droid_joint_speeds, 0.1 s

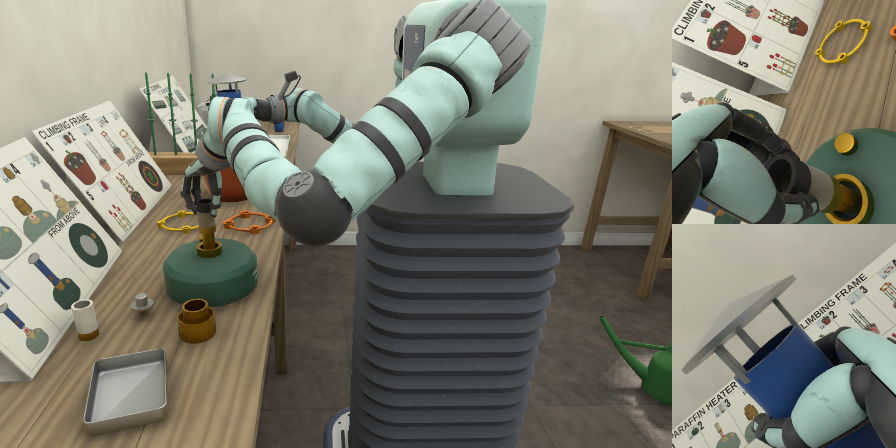R joints 0 15 -9 131 35 -43 95, 451 -132 314, 49 87 -4, 87 -49 0, 21, tips 14 22 103, 17 64 106, 3 46 104. L joints 45 35 -49 109 62 -85 57, 459 50 164, 0 0 -100, -82 57 0, 24, tips 13 -19 105, 18 -56 105, 3 -55 105. Torso joints 341. Base. Camera 246 894 495, -4 -92 -39, -100 3 2

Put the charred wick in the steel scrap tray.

[0.00, 0.00, 0.00, 0.00, 0.00, 0.00, 0.00, 0.93, 0.000, 0.000, 0.000, 0.000, 0.000, 0.000, 0.000, 0.000, 0.000, 0.24, 0.18, 0.15, 0.23, 0.46, -0.33, 0.21, 0.89, 0.000, 0.000, 0.000, 0.000, 0.000, 0.000, 0.000, 0.000, 0.000, 0.000, 0.000, 0.000, 0.00]
